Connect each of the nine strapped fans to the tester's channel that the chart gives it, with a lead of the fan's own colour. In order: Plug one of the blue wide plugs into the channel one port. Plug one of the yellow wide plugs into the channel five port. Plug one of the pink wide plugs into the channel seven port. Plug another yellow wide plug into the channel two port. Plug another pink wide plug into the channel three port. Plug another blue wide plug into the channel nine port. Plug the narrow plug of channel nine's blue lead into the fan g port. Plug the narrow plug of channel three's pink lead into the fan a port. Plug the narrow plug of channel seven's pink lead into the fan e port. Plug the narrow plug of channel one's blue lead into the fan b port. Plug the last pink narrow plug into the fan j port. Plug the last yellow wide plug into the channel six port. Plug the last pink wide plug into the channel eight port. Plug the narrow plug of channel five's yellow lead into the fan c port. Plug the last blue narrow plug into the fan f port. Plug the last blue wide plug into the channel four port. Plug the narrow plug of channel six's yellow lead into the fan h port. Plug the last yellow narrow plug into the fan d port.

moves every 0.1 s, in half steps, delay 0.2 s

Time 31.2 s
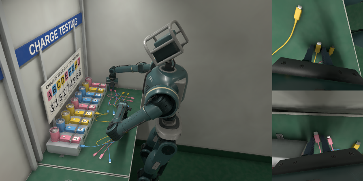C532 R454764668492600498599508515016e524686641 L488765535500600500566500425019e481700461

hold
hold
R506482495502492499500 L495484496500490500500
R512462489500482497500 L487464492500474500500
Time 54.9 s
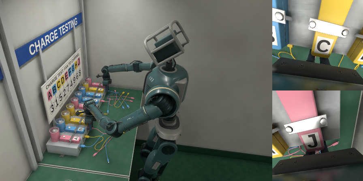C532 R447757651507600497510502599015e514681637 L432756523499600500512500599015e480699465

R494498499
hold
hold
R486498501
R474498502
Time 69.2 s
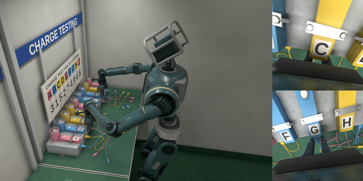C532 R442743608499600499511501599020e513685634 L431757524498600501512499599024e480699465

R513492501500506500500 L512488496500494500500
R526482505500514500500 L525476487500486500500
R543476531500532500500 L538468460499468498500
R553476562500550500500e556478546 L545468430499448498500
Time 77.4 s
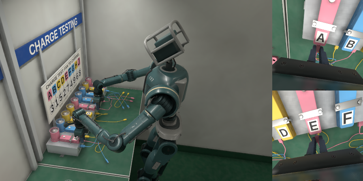C532 R439743565496600500510500599011e499691613 L428743481503600499512500599011e485694434

R468498504 L480500503
L488500501
R481500501 L498500501
R491500502 L500500500
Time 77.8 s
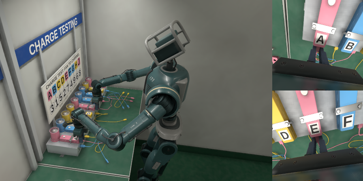C532 R437744566499600500510500599011e497690611 L427743481503600499512501599011e484694435

R501500502
hold
hold
R500498500
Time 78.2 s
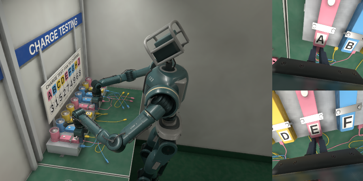C532 R437744566497600500510500599011e498691612 L427743481501600499512500599011e485694434

hold
R502498499500500500510 L500500500500500500510
R502498499500500500509 L500500500500500500509
R501500502
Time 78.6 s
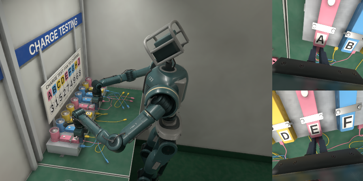C532 R437744565496600500510500599016e498691612 L427743481501600499512500599013e485694434

L500500500
R503500500500500500505 L503498500500500500505
R514490499500494500500 L515488497500494500500
R531480502500482500500 L531478492500482500500
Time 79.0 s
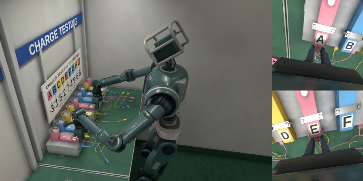C532 R438743566496600500510500599025e499691613 L427743481501600500512500599022e485694434

R556472516500456500500 L551472485496454501500e523504468
R575474534500432497500 L562474477492426499500e530508466
R580484555500412497500 L559484469489408496500e522494462
R577494567500400497500 L551494465488400494500e514476458
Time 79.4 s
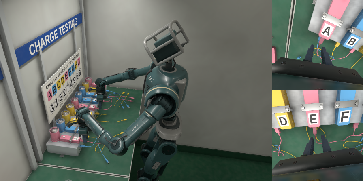C532 R446739568496600500488500599025e502690618 L435739479501600498488502599025e488695430

R575500574502396496500 L547500463488396491500e511470457
R573500575502398496500 L548500464490394490500e514472458
R573502575500396497500 L548500464493394488500e523482461
R573500575500396497500 L548500464495394486500e534496465
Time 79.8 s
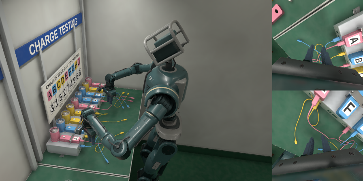C532 R464738584498600499420499560025e518683639 L447737470510599493420512559025e492690419

R573500573502396499500 L548502464497396485500e544502462
R575500574503394498500 L547502463499394486500e552498456
R572500574502396499500 L547502463502394486500e562488449
R571502572502400499500 L545506467505400486500e567478446
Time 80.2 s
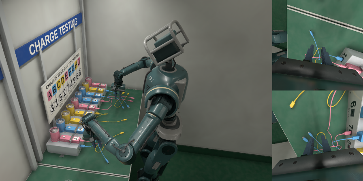C532 R479738600499600499401499488025e535673651 L457737463521598504403522487025e501689411

R557508557502420499500 L532518476503428490500e553484461
R540514540502444499500 L519530486502458493500
R529518533500456500500 L511538492502472496500e528508491
R529518533500458500500 L508540494502476499500e537542510
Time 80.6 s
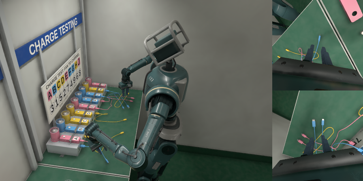C532 R492739612500600500424500435025e550663655 L465741458522596519426529440025e512686402

R536528536500454500500 L510542493502478499500e547572530
R543550545500446500500 L508544494e536560528
R546562548502444499500 L503540498499496498500
R537552540502456499500 L500522500
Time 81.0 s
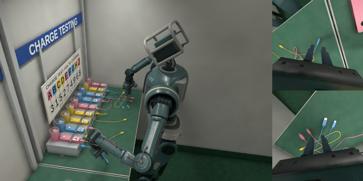C532 R499746620500600500450500413025e557658656 L467750456520595523436531430025e521697406

R522532523500472500500 L500506500500500500500
R510514510
hold
R500500500500500500500
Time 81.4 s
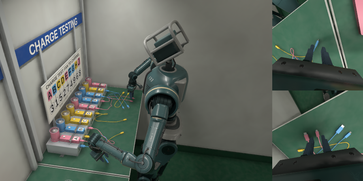C532 R505754626500600500472500404025e560657656 L466753456521595523436531429025e521698407

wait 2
L498510504495506494489
L498520507489510488500
L496528508486512488500
L496530508486512488500
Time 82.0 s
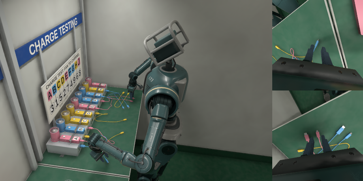C532 R505754626500600500472500404025e560657656 L466753456522595522436531430025e520699408

L498528504491508492500
L498522501
L500518500
L501518502
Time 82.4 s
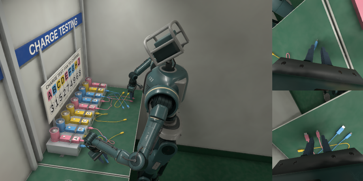C532 R505754626500600500472500404025e560657656 L466760458532594511433531432015e513703414

L505510504
L510502507
L514502512
L518506514
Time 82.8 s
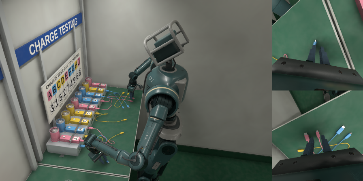C532 R505754626500600500472500404025e560657656 L466762458532594511433530432014e514703415

L515512514
R498502501 L512514509
R497514500 L505506504
R496528501500498500500 L505498504
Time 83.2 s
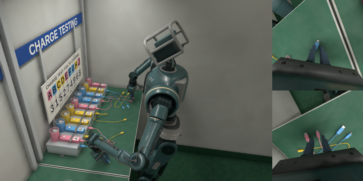C532 R505754626500600500472500404025e560657656 L469762461532594511433531433015e515704415

R496536501 L508498507
R497538500 L510498510
R497536500 L509502508
R498528501 L506506505
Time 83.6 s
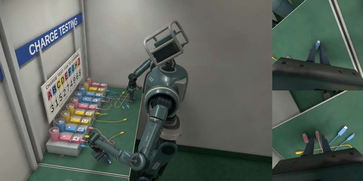C532 R504760626500600500472500404025e557661656 L470762462532594511433530432014e515704415

R500516500
L501504502
hold
R500500500500500500475 L501504502502500499486
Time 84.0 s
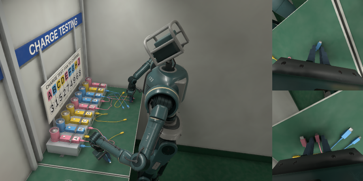C532 R504764626500600500472500404025e556663656 L471763463531594511433530432014e516705415

hold
hold
hold
hold
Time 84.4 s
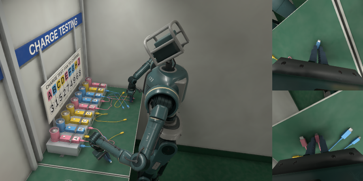C532 R504765626500600500472500404012e556663656 L471762463531594512433531433000e516705415

hold
L509490498493504518525e533512498
L515474497486504535500e568528505
L515460497483504545500e583534511
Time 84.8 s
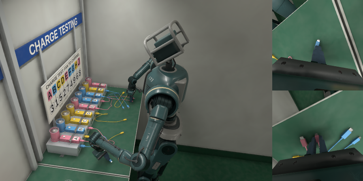C532 R504765626500600500472500404011e556663656 L471762463531595511432530433000e518705415

L512460493484502542500e576528511
L506474495490500527500e546516508
hold
hold
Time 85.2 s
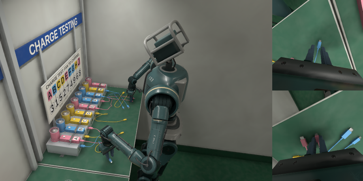C532 R504764626500600500472500404011e556663656 L474755462502600500426501433025e533711417

hold
hold
hold
hold
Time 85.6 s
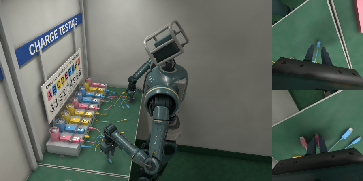C532 R504764626500600500472500404011e556663656 L474754462500600499426500433025e533711417

hold
L499504498510502493494
L498506497521506485500
L495510494534510475500
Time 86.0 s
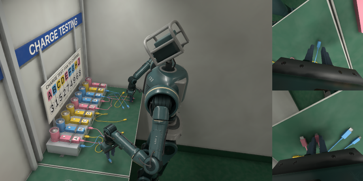C532 R504764626500600500472500404011e556663656 L474754462501600500426501433025e533711417

L492514493542512469500
L492516493544514465500
L494514495544514465500
L495510496536512471500e460494507
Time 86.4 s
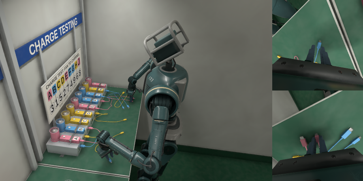C532 R504764626500600500472500404011e556663656 L473757461521595524425531442019e529711417

L496508498526510478500e463488497
L499506498513506488500e476490495
L500502500
hold
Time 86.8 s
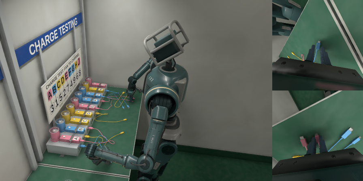C532 R504765626500600500472500404011e556663656 L472759460541581543429558459019e522709418

hold
L502506503501500502500
L505512506503500500500e499496496
L506514508503500498500e498492494
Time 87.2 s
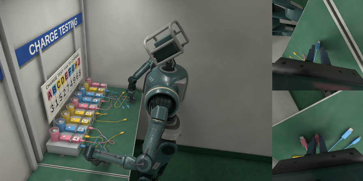C532 R504764626500600500472500404011e556663656 L472759460542580543429558460019e522709418

L505512506503500498500e496494495
L504508505504502499500e499498498
hold
L504508505502500499481
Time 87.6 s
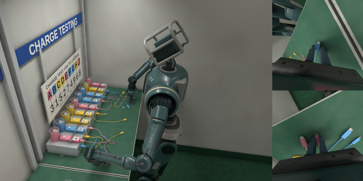C532 R504764626500600500472500404011e555663656 L473761461542579545430560461019e521708417

hold
hold
hold
hold
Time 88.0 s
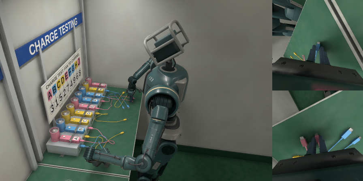C532 R504765626500600500472500404011e556663656 L473761461542578545430560462012e521708417

hold
R494482502500510500500 L499490506495508506500
R488462504500524500500 L496476511485520513500
R474438512500548500500 L483460520479538523500e461480494
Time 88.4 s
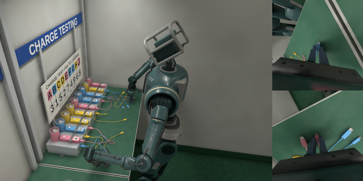C532 R504764626500600500472500404011e556663656 L473761461543578545430560462011e521708417

R461426518500572500500 L473452530477556527500e431464494
R451430524500590500500 L460456544479572528500e408460510
R443444527499598498500 L454466552482582526500e395458530
R441452528499602498500 L450474557488588524500e398452537
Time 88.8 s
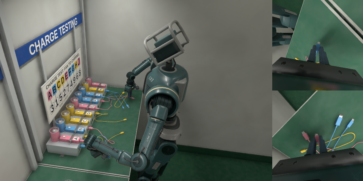C532 R497751629500600500436500423011e557659656 L469753467539590519411542481011e508702417

R440454529500602500500 L450476557492590526500e415458543
R440462529501602502500 L451476556497590527500e436474545
R440474529501602502500 L450476557500590527500e454484542
R441486528500602500500 L450476557505590526500e464482532
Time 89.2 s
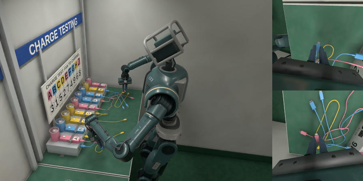C532 R485741635501600500401501487011e552661656 L458747478523597490411525538012e490694426

R441494528501602502500 L450478557509592526500
R441498528501602502500 L450478557513592525500
R440498529501602502500 L450478557517592523500
R440500529501604502500e451514487 L450484554519586519500
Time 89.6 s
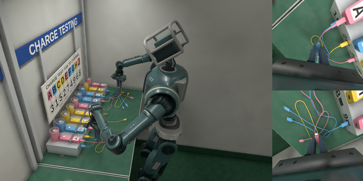C532 R472738641500600499419501558011e543666654 L447742490495599488451509587012e484690431

R441502528501600502500 L453494547517574513500
R441506528501594502500 L463510530510548507500
R446516525501580502500 L471520514505522504500
R457526516501550502500 L485516503
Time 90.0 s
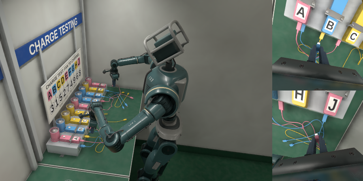C532 R459738647499600500479500598011e532670650 L437740501482598507507495600011e482688431

R472532509501522502500 L496506501
R487522502
hold
R500500500500500500500
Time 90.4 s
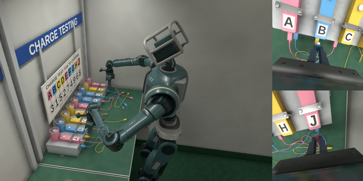C532 R451744650499600500511500599011e525673647 L434743502481598509512493599011e482689432

hold
hold
R500500500
hold
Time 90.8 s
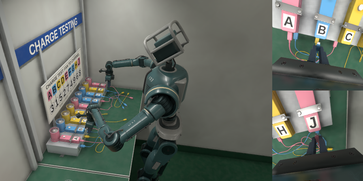C532 R451744650499600500511500599011e525673647 L434743502481598509512493599011e482689432

hold
R494500502 L492498499498502501500
R488500504500500503500 L483498497
R485500503 L483498500498500501500
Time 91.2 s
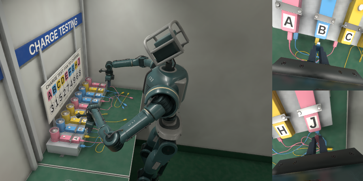C532 R451744650499600500511500599011e525674646 L434743502481598509512493599011e482688432

R486500501 L486500501
R484500502 L484500502
R480500503 L480500503
R474500502 L472500503
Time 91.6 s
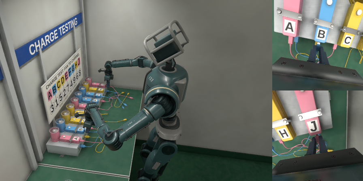C532 R448744651498600500511500599011e523674645 L431742502481598508512495599011e480688434

R470500503 L466500505
hold
R480500503 L480500503
R488500501 L488500501
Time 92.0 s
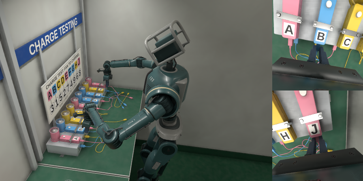C532 R447744651500600500511500599011e519675643 L430742502483598507512495599011e479688436

R497500500 L500500500
R500500500 L500500500
hold
L499500498501500502500
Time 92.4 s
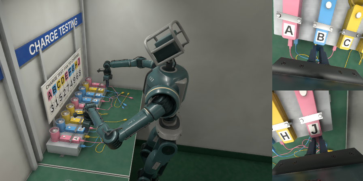C532 R447744651499600500511500599011e521674645 L430742502481598508512495599011e480688434

hold
hold
R497500500500500500510
R499500498500500500509
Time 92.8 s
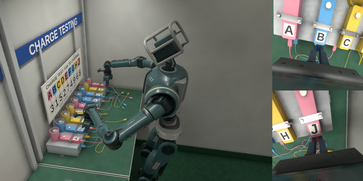C532 R447744651498600500511500599011e522674645 L430742502480598508512494599011e480688434

hold
R501500502
R503498500500500500508
R514490499500506500500
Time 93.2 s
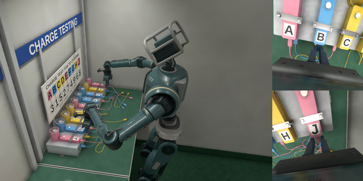C532 R447744651498600500511500599020e522674645 L430742502480598508512494599011e480688434

R528480497500516500500
R546472501500540500500
R560472503499564498500
R560482508499582498500
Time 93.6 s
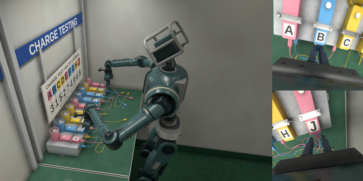C532 R451741651498600500520500598028e528672648 L430742502480598508512494599011e480688434

R554494510499592498500
R548500512500598500500e542480516
R547500513500600500500
R548500512497598500500
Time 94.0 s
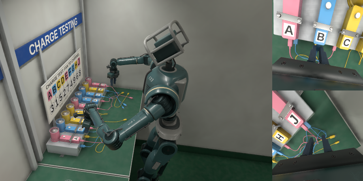C532 R463738653499600501572500569028e539668653 L430742502480598508512494599011e480688434

R548500512497596500500
R548500512499598498500
R547502513500598500500
R544514512500590500500
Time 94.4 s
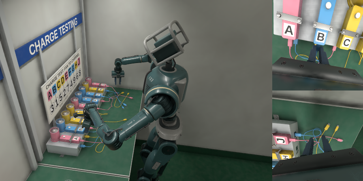C532 R473738655500600501600500504028e547664655 L430742502480598508512494599011e480688434

R537528510498580501500
R524536505498550501500
R511536502500522500500
R502522499
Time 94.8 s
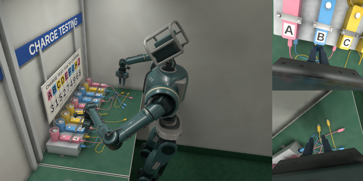C532 R482742658500600500584500446028e553662656 L430742502480598508512494599011e480688434

R500508500
hold
hold
R500514500495498504500
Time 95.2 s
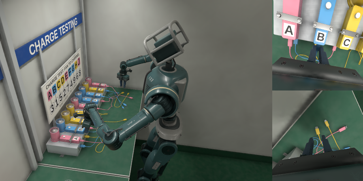C532 R482746658500600500582500442028e552663656 L430742502480598508512494599011e480688434

R500530500490496507500
R499548498486496511500
R499558498482494513500
R499556498484496512500
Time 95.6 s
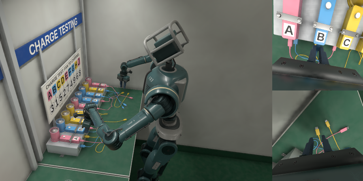C532 R482752658496600494583500444028e553664655 L430742502480598508512494599011e480688434

R499546498490498507500
R499534498495498504500
R502526499
R501514502
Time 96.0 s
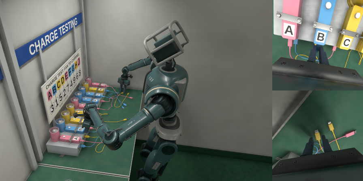C532 R482762657490598485584500446028e551669654 L430742502480598508512494599011e480688434

hold
hold
R499500498500500500472
hold
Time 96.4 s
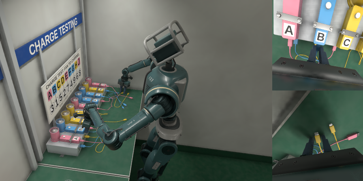C532 R482764657490598485584500446028e551670654 L430742502480598508512494599011e480688434

hold
hold
hold
hold
